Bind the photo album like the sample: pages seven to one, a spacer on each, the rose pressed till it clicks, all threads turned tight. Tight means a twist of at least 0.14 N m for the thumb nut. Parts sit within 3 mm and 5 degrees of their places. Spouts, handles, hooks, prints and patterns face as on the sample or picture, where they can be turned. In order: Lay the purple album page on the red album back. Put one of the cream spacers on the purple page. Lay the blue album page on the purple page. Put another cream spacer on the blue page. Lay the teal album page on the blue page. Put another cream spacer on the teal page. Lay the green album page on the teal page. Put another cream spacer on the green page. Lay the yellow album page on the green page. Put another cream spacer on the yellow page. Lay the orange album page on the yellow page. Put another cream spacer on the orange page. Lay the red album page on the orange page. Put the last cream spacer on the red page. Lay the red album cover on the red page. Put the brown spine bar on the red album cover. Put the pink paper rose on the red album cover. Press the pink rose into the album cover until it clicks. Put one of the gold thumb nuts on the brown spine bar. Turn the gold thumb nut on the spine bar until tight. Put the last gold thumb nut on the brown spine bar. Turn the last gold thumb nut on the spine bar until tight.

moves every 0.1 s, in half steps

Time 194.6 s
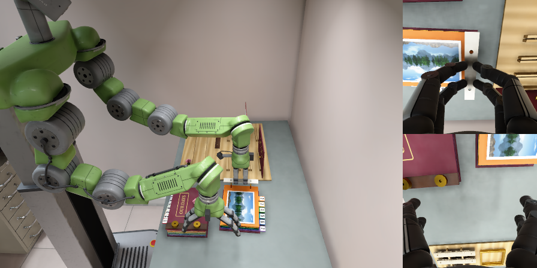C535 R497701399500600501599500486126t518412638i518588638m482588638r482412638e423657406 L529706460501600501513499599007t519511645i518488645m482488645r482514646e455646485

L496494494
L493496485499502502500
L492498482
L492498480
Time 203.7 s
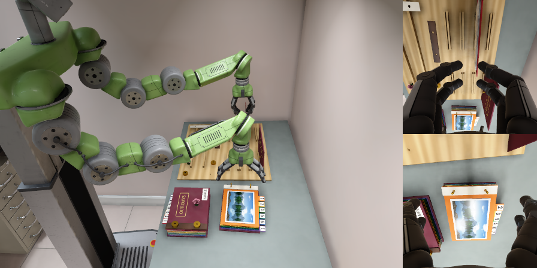C535 R529701457500600500599500486126t518412638i518588638m482588638r482412638e456644430 L542679544503600500600497491023t519520646i518481647m482481647r482520647e464623525

L520520497t500496500i500504500r500495500
L517530495t500498500i500504499m500504499r500496499
L512536496t500494498i500510496m500510496r500490496
L505536498t500499500i500502499m500502499r500498499
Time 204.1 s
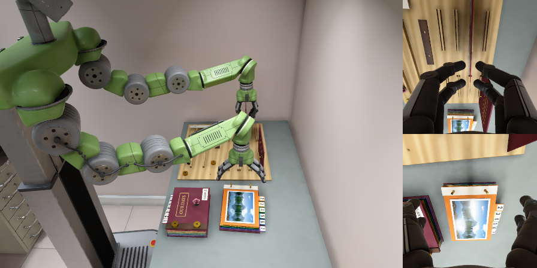C535 R529701457500600500599500486126t518412638i518588638m482588638r482412638e456644430 L546686544503600500600497491013t519516646i518486646m482487646r482514646e468623526

L499532497t500496499i500506498m500506498r500494498
L496522499t500501501i500496502m500495502r500504502
L494514498i500496502r500504502
L496506499
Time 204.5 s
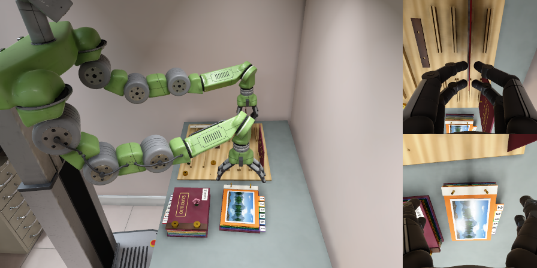C535 R529701457500600500599500486126t518412638i518588638m482588638r482412638e456644430 L546691544503600500600497491010t519514646i518487646m482487646r482513646e469626526

hold
hold
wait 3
L494496498
hold
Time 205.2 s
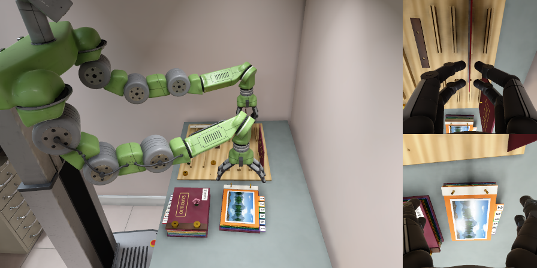C535 R529701457500600500599500486126t518412638i518588638m482588638r482412638e456644430 L546692544504600500600496491013t519515646i518485647m482485646r482515647e468626526

L494496498
hold
hold
R497494497501498496500 Lt500498500i500503500m500502500r500497500
R493488495505494491500 Lt500496500i500505500m500505500r500495500
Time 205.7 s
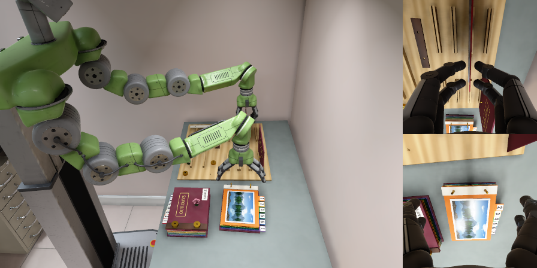C535 R529701457501600500599499486126t518412638i518588638m482588638r482412638e455644430 L546692544504600500600496491013t519514646i518485647m482485646r482515647e468626526

R491480495512488485500 Lt500496500i500505500r500495500
R488474493514482478500 Lt500496500i500505500m500505500r500495500
R486468491518478473500 Lt500496500i500505500m500505500r500495500
R484462490522476470500 Lt500496500i500505500m500505500r500495500
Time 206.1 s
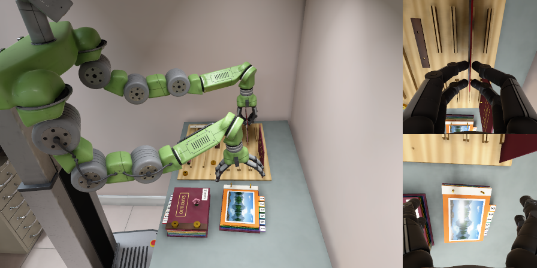C535 R527696456516598512599484498126t518412638i518588638m482588638r482412638e445652424 L546692544504600500600496491002t519509646i518491647m482491647r482509647e468626526

R484460490522474468500 L497490497t500496500i500505500m500505500r500495500
R487462489522472468500 L497482497t499500500i500502499m500501499r500498499
R487462489522472468500 L496466499t500495497i500509495m500509495r500490495
R486462491522474468500 L496450499t500490495i500517491m500516492r500483491
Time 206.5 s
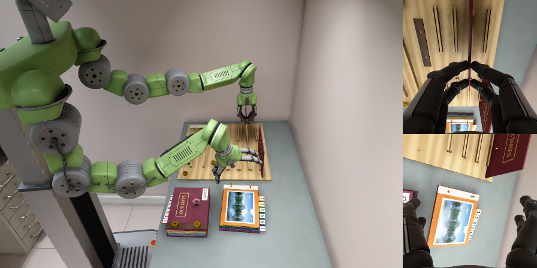C535 R525687454535588533590459513126t518412638i518588638m482588638r482412638e432660417 L546688544504600500600496492000t518508647i518493647m482493647r482507647e468625526

R486462491523474466500 L496428499t500487493i500521489m500520490r500479489
R484464490523474466500e478514486 L496412499i500519490e508464501
R485468488522474468500 L496400499m500518491
R487474489523474466500 L497398497
